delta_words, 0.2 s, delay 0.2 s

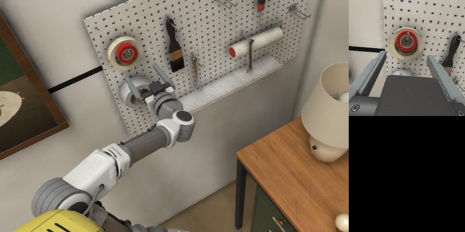R -183 682 719, -47 5 88, 88 0 47, 80. Camera 1295, -10 77 62, 99 13 0

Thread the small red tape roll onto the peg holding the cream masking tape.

R right 4 near 7 tipaway 0
